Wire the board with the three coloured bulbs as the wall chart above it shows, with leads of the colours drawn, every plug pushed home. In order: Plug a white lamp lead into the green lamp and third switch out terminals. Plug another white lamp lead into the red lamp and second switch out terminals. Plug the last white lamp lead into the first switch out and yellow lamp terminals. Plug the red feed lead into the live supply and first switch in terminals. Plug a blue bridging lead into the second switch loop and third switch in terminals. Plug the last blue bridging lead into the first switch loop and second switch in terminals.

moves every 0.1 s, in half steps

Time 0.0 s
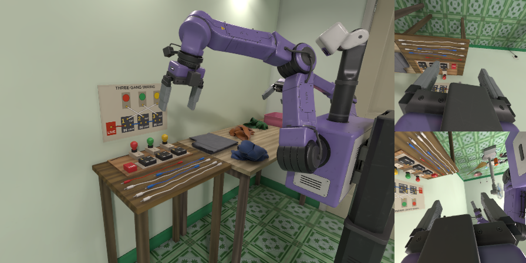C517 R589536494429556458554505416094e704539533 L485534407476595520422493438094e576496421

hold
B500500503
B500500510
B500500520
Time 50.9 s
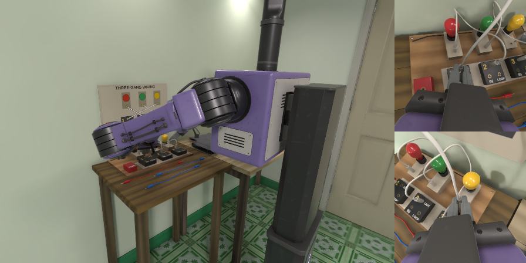C517 R464610554430571506508500600010e582550534 L436610505473571565592500539010e443553388

hold
hold
hold
hold
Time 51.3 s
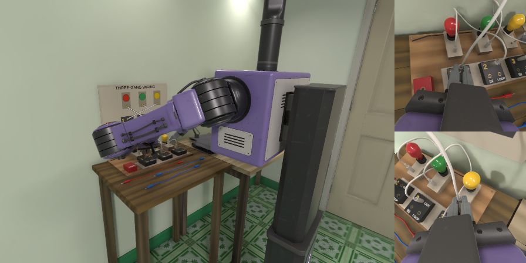C517 R464611554430571506508500600010e582550534 L436610505473571565592500539010e443553388

hold
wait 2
R500502500 L502502499
R499506498498500501500 L502506499
R499510498 L503510498
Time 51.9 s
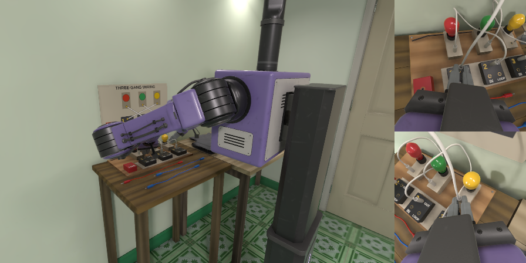C517 R464611554430571506508500600010e582550533 L436610505473571565592500539010e443553388

R499514498 L502512499
R499514498 L502514499
R499514498 L500514500
R500514500 L500514500
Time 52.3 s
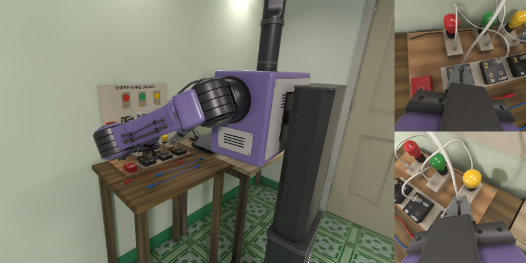C517 R464613553429570505508501600010e582551533 L436613505473571565592500539010e443554388

R500516500 L500516500
R500518500 L500516500
R500518500 L500518500
R500518500499500498500 L500516500
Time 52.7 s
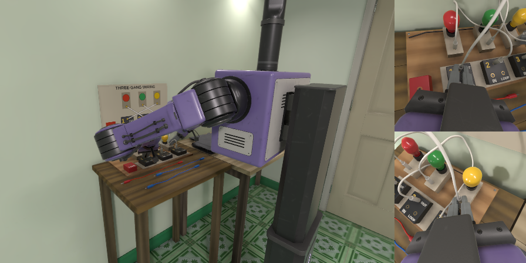C517 R464615553429570505509501600010e581552533 L436614505472570565592500539010e443555388

R500520500 L500520500497500500500
R500522500499500496500 L500522500496500498500
R498522501499500496500 L500522500
R498526501e490512493 L500526500495500496500
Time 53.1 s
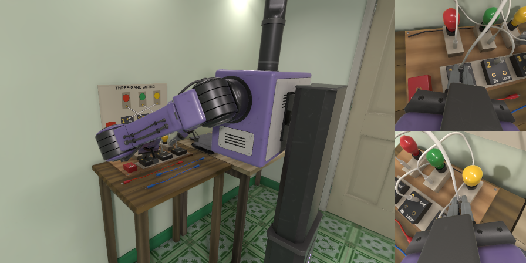C517 R464616553429570506509501600010e580552532 L436616505472570565592500539010e444555389

R498532501498500494500e490514493 L500532500
R498536501497500492500e490514493 L498536501492500496500
R498542501 L498542501
R498546501497500490500 L498546501
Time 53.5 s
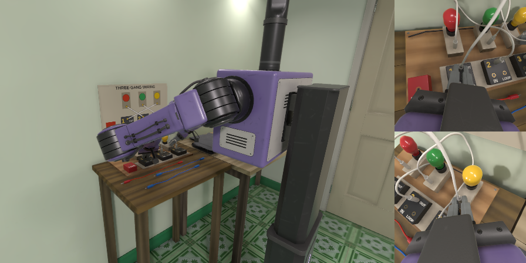C517 R464616553428570506509501600010e580553532 L436616505472570566592500539010e444556389

R498550501 L498550501489500496500
R492510509499500498500 L492510509499500498500
hold
hold
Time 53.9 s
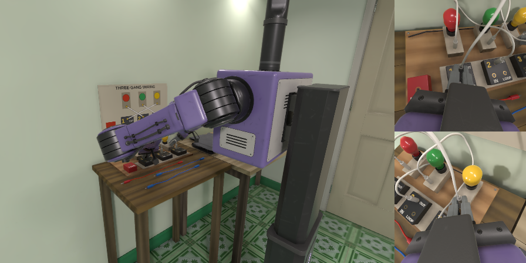C517 R464616553428569506509501600010e581553532 L436616505472569566592500539010e444556389

R493510508 L493508508
hold
hold
hold
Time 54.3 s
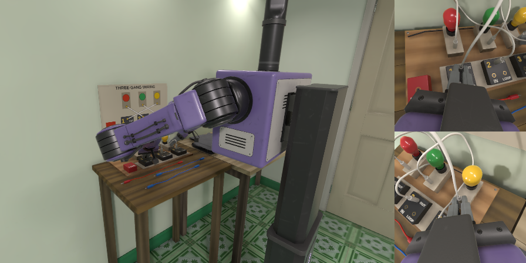C517 R464616553428570505509501600010e580553532 L436616505472570566592500539010e444555389

R495508506 L494506505
R496506505500500500510 L495504504500500500510
R496506505500500500508 L495502504500500500508
R497504502
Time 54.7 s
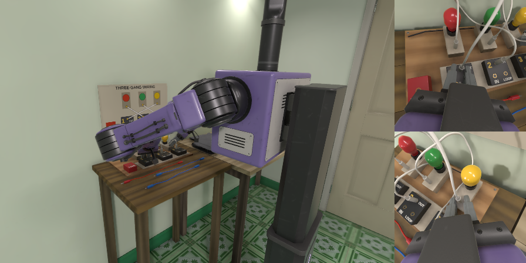C517 R464617554428570505509502600020e581553532 L436616506472570566592500539018e444555389

hold
hold
hold
hold
hold
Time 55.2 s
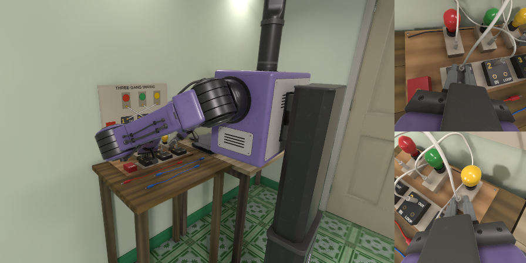C517 R464617554428570505509501600018e581553532 L436616506472570566592500539018e444555389

R503496500 L502498496
R509490498 L503492490
R520480497500500497500 L506482481497500500500
R530474493502498493512 L509472471496502501512
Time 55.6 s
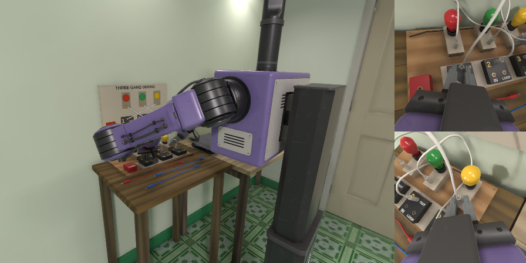C517 R465615554429570506509501600018e582552533 L436614504472570565592500539020e443555387

R539468486505496486500 L509468458490508503500
R541470477507492480500e527478510 L509470451485514504500
R539472471511486472500e514474509 L501476444476520505500e481462467
R535478464513484463500 L494480442469524505500e481458472
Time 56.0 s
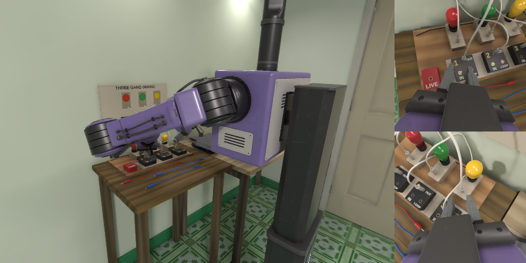C517 R472610550437577506504496600030e587548535 L437610496475575561595505532030e440550382

R533482461515482459500 L490484440465528506500
R531484457515480456500 L490486440463530507500
R527490455514480455500 L486486441463532507500
R525492449514480455500 L483488440462532509500
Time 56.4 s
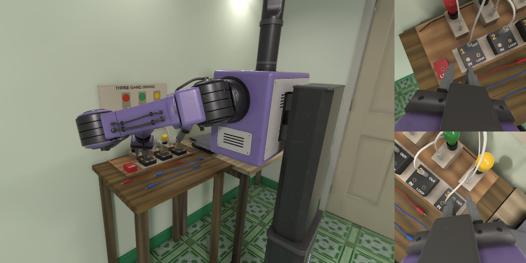C517 R476608546456589508492487599028e584543536 L435608487481585548598514514030e438543378

R522496439513478453500 L477490439462532509500
R522496429513476453500 L475490436462532509500
R525498419510476450500e432486488 L472490436463530507500e496480498
R526498411507476450500e428490484 L472490436463530507500
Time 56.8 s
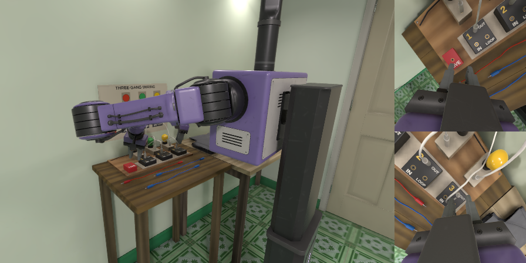C517 R477608541478596516480479596026e574539536 L430607479484594532598519493030e436537378

R525498407507476450500 L471492434463530507500
R522500406505474449500 L468492434463530507500
R520502406505474449500 L467492435464530509500
R520500406505474449500 L465492436464530509500
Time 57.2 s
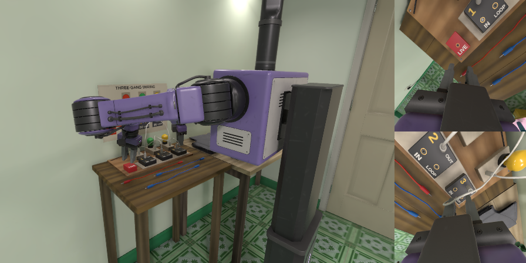C517 R480608534500597525465477591026e563537532 L424607470485598514594519472030e436535378

R518500404505476449500 L465490436464530509500e499490508
R518502404502478449500 L467492435463530507500
R515506406502478449500e417504445 L467490435463530507500
R512514412502478449500e418512436 L465490436464530509500
